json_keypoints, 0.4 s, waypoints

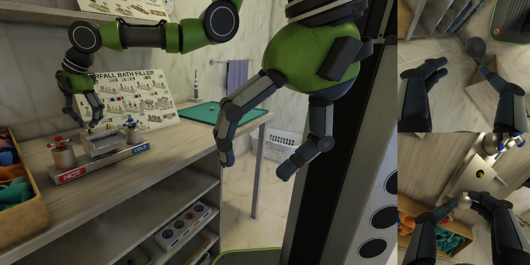R 596 -145 145, -6 0 -100, -100 6 6, 17, tips 0 -18 145, 12 16 146, -12 17 147. L 210 221 202, 37 0 -93, -93 0 -37, 60, tips 0 39 145, 12 -38 146, -12 -38 146. Base. Camera 286 413 314, -4 -93 -36, -100 5 -2
{"right": {"points": [602.7, -146.1, 264.7, 614.1, -146.7, 143.8, 577.3, -144.3, 146.0], "thumb": [0.0, -17.5, 144.8], "index": [11.5, 16.4, 145.7], "middle": [-11.5, 16.6, 146.8]}, "left": {"points": [164.8, 221.3, 313.0, 172.9, 220.9, 186.8, 246.7, 220.7, 216.7], "thumb": [0.0, 38.9, 145.2], "index": [11.5, -37.8, 146.5], "middle": [-11.5, -37.8, 146.5]}, "base": [0.0, 0.0, 0.000]}

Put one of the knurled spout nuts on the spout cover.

{"right": {"points": [604.5, -145.7, 256.7, 608.9, -146.2, 136.3, 586.5, -145.0, 137.5], "thumb": [0.0, 6.5, 133.9], "index": [11.5, -2.9, 137.8], "middle": [-11.5, -6.8, 136.9]}, "left": {"points": [164.4, 221.0, 313.1, 172.1, 220.6, 186.8, 246.7, 220.4, 217.0], "thumb": [0.0, 39.3, 145.1], "index": [11.5, -38.6, 146.4], "middle": [-11.5, -38.6, 146.4]}, "base": [0.0, 0.0, 0.001]}
